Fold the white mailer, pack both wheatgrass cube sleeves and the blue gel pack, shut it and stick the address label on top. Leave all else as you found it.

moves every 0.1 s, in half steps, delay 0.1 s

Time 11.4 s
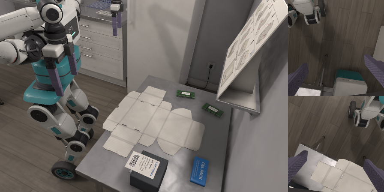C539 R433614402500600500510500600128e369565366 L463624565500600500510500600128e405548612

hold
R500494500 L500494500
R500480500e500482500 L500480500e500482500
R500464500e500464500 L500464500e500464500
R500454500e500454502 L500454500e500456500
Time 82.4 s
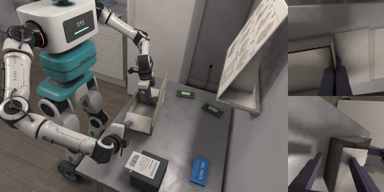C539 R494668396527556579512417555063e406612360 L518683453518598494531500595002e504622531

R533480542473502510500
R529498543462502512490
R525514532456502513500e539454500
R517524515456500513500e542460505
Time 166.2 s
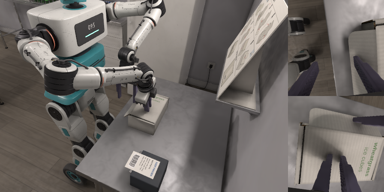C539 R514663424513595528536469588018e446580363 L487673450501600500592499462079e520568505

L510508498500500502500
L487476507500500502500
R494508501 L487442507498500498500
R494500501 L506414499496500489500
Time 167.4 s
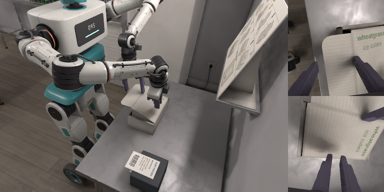C539 R530654417511595529537469588018e453579369 L497655446516599494591483462081e517554510

R561538481500500498540
R533560491500500498540 L500500500
R506570499500500498522
R489566504
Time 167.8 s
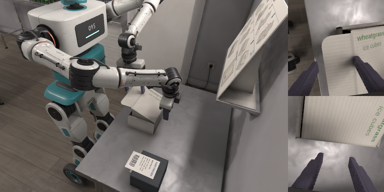C539 R538665415511595529536469588075e459587375 L497655446516599494591483462081e517554510

R483548506
R487526505
R495510503
R498502500
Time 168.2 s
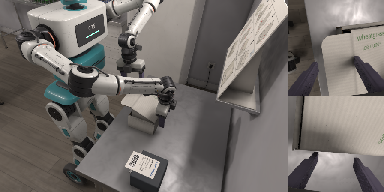C539 R535672416512595529536469588080e458590374 L497655446516599494591483462081e517554510

hold
R500500500
hold
R494500499500502500500 L507502496503502505540
R482500500500506500500 L520504490507504515540
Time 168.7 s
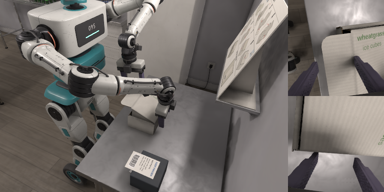C539 R534672416512595529537469588080e457590373 L498655446514599494591485461081e517555510

R479500498500506500500e488486484 L530506486508504519540
L530510486505502513540
L528510488501502504537
L525506491500500498500
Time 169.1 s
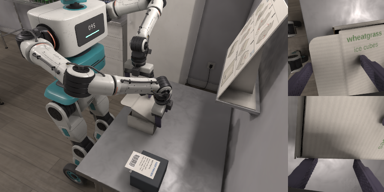C539 R532672416513595528539469587080e455588371 L504657443504600498591495459121e520561511

L523502491496500491500
L522502489493500485500
L524502487492500481500e490480492
L524504487489500478500
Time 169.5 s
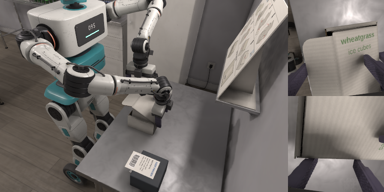C539 R532672416513595528539469587080e455588371 L508658441513599495590486459125e519559510

L528504486489498476487
L530508486489498478500
L532510485492500483471
L532508485496500489500
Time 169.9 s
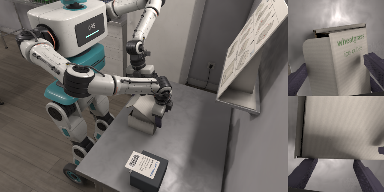C539 R532672415513595528539469587080e455588371 L513660438527596488587471460121e517558507

L526506488496498493500
hold
hold
hold
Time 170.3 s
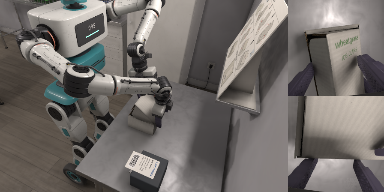C539 R532672415513595528539469587080e455588371 L517661437529595487586468461096e518558507

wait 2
L504506497505502513485
L505510495512502526500
L504512497512502528500
L498512500509500525500
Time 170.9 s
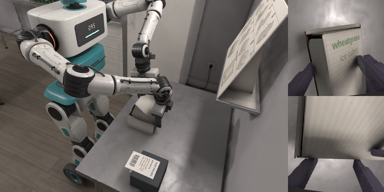C539 R532672416513595528539469587080e455588371 L517662437518598493589481459097e520563508

L491516504511500524500
L485518507514500526500e504528489
L482496510506500511500
L470476514499500496500
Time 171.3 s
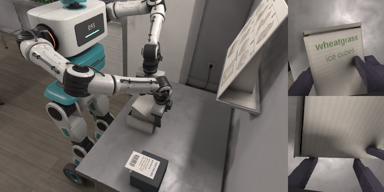C539 R531672416513595528539469587080e455588371 L517662436506600498591494458083e520566507

L450464523497500495500
R502492500 L437468530
R504490497 L455488522e493476506
Le495490497
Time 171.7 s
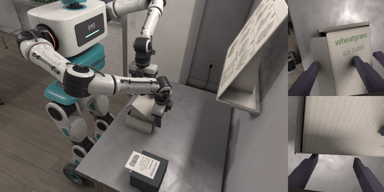C539 R532672416513595529539469587080e455587371 L506656442508600496590491459082e519558511

hold
L500500500500500500500
R500500500500500500460
R498460480498502500500 L493522504501500504500
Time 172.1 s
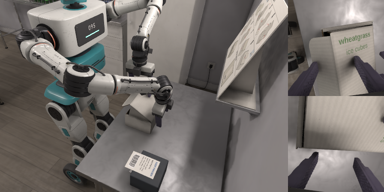C539 R532671416513595529539469587080e455587371 L505656442508600496591491459081e519558511

R496398450492502500500 L479558508504500509500
R481388430487502499500e460428467 L477562509506502509500
R455428424483500497461 L487538505
R440466419474494495500 L494514501500500502500
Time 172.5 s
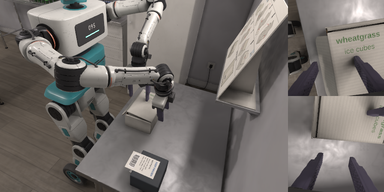C539 R529653404514597522540474588037e447575364 L502665443504600498591496458082e520564508

R435486415466484493500 L496512501501500504460
R438502417454474487500 L504488499501494504460
R440514421441464484500e443468473 L515452495501482504460e497476515
R446518430437456481500e453472481 L537434490498462502460e493464518
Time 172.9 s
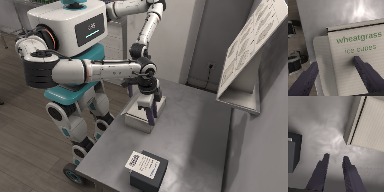C539 R515651386522597494525500597031e433568356 L503663443504600498592496462067e520561510

R453520440435454481500 L551446489496440501480e495472517
R458526447437454481500e465516481 L559462488494426499500e497482513
R463524451437452481500e462544475 L562472485494424499500e495486507
R466520454439454480500 L559476488494426499500e496488501
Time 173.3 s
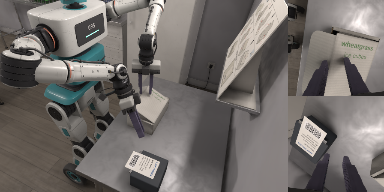C539 R504656373544581461494545589031e424571351 L514652441505600496600496508036e519557513

R469516459443456479500e459552478 L553476489496432499500e496490499
R470514463445458481500e438572476 L553478489496434499500e495490495
R470514463445458481500e416584479 L553480489494434499500e492488493
R468514466444458479500e399578486 L551478489494434499500
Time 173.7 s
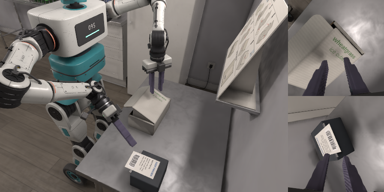C539 R497660365566557451479577561031e415581348 L525647438506600496585497552036e518555512

R467512468443458479500e395564496 L551478489496434499500
R467512470443460481500e405548504 L551478489496436499500
R476508483460470486500e438524505 L535484493496456499500
R489504496e474510503 L514496499498482500500
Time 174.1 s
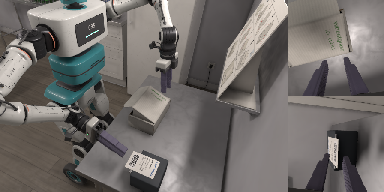C539 R489664357587524458480597512031e391596347 L537642435509599496545500589036e516553509

hold
R504498501500500500500
hold
hold
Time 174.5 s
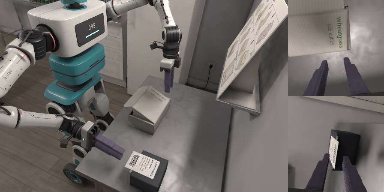C539 R488664357589521460481598508031e390596347 L538642436509599496542500591036e516553509

hold
R517490511524518507540e508504500 L479494506500506498540
R533482522548538514540e528508498 L455490511502510498540
R536480533557542519540 L452492514504520497540
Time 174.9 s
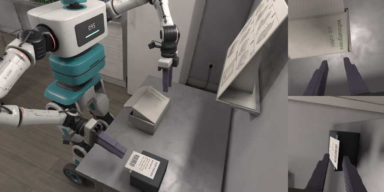C539 R492661359582533453479594529031e393597347 L533640437510599495545499589036e515550511

R534482536557542519540 L461500510505532497540
R534482538559544518530 L467504507505542495540
R535482540561546520500e581492507 L469504507505546495540
R536480544562546522500e578494512 L471504508505546495540
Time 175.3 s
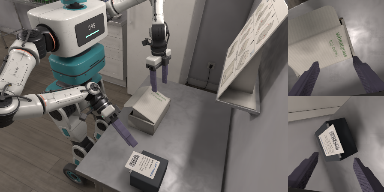C539 R499657366562560450483572567080e406596347 L526641439513599496566495575076e515549512

R537480548566548521500e579488518 L471504506507548494540
R540476553568552521500e578480520 L471506506507550492535
R541474557568552522500 L471506506507550492500
R544470562570550522500 L471506506507550494500
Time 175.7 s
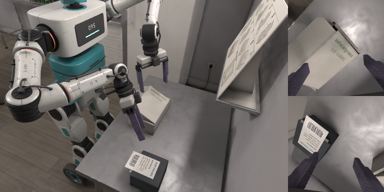C539 R509651378531591474512523597080e427592352 L519642440517598495590487541123e515548513

R552474571570548520500 L471506506507550494500
R560484579565542519500 L470506504507550494500e496494499
R566506582550528514500 L470506504507550492500
R570526579532514508500 L471508506507550492500
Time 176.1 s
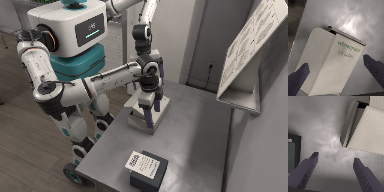C539 R522648395515598513540482590080e443594360 L512643442520598493598480502123e514547513

R567540578523504503500 L471512506507550494500
R562552573516500501500 L471518506507550494500
R540574555510500500500e531532541 L472530504505544495500e502506489
R516588536e508538521 L476546503505536495500e502510481
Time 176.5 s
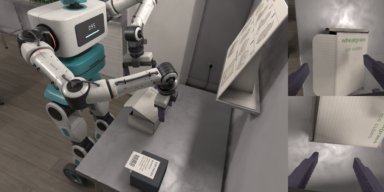C539 R534657410513596526543471585080e453599370 L507646443521597491592477469123e515548513

R495578517502500498500e491538504 L486558501504522497500e506522478
R484556512e484530493 L496558501
R485532505 L500536502
R490516502 L502512500
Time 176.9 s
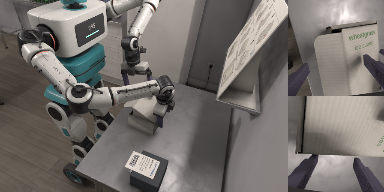C539 R533671414513595528543469585080e453606373 L504658443522597490587476456123e515552509

L513506493501498504500
R498502500 L524510489502500508500
L528508488503500505500
L522504489
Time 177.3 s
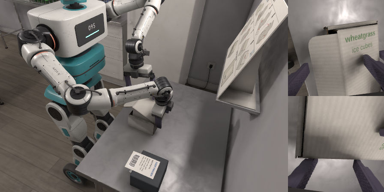C539 R533673415514595528543469585080e452607372 L509660441518598491588480456123e517556509

L516500490
R500500500 L518498490497500496500
L521498492494500491500
L519498492493500487488
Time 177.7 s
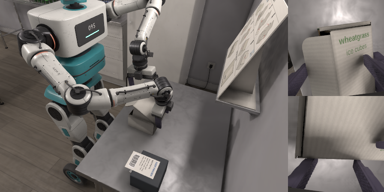C539 R533673415514595528543469585080e452607372 L513660439521597489587477457124e517557509

L518498490493500487500e492488489
L520500488496500491472
L522504489497500495500
L522506489499500496461
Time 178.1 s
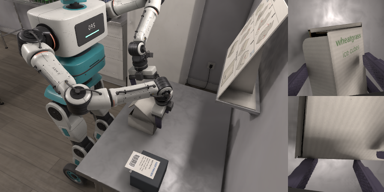C539 R533673415514595528543469585080e452607372 L517660437527595486585469457098e517556507

L515508493506500509500
L502518500514500526500
L496522503513500532500
L491522506512500528500
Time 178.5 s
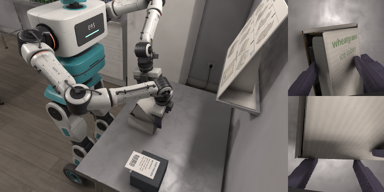C539 R532673415514595528543469585080e452607372 L519661436517598492588481456083e519561507

L491518504508500519500
hold
hold
L496508503
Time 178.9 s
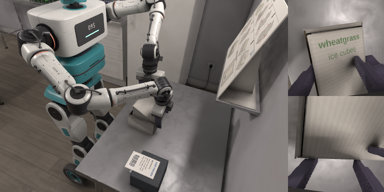C539 R532673415514595528543469585080e452607372 L519662436511599494589488455082e519563507

L495508503
L487508507503498505500
L480508510504498507522e500500500
L480508510e500500500
Le500502500
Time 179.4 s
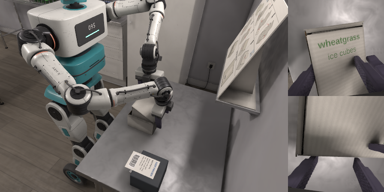C539 R532673415514595528543469585080e452607372 L517662437510599495589489456083e519562507

hold
hold
hold
hold
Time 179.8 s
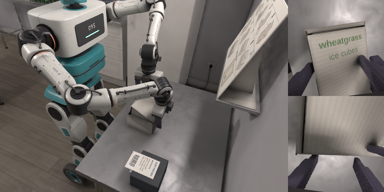C539 R533673415514595528543469585080e452607372 L516663437508600496589491456104e519563507

L498504500500500502500
L498508500503500504500
L496514503503502505500
L495518503503502505500
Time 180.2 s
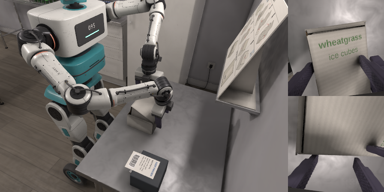C539 R532672415514595528543469585080e452607372 L516664437507600497589492455104e519564507

hold
L498508500501500504500
hold
hold
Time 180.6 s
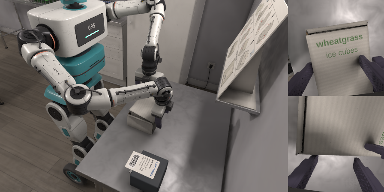C539 R532673415514595528543469585080e452607372 L515665438506600497589494456104e520565507

L487482507500500500500
L471458516
L447452528
R500492500 L428468536e489458515
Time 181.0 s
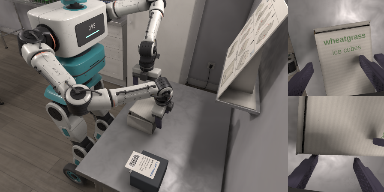C539 R533673415514595528543469585080e452607372 L509658441506600497589493456104e519559510

R507458496 L441502529502500502500
R510422490500498500461 L461532518503500504500
R492416473494500499500 L480544510503500505500
R467430452489500498500 L491540506
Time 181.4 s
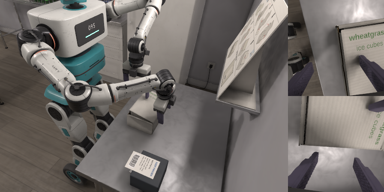C539 R533659412514596526542471586080e452601370 L499662446504600498589495456104e518558509

R447448433485500499500 L496530503501500504500
R439464425481498498461e446468448 L496528501
R438482419470488494500
R437496415459478490500 L496520503
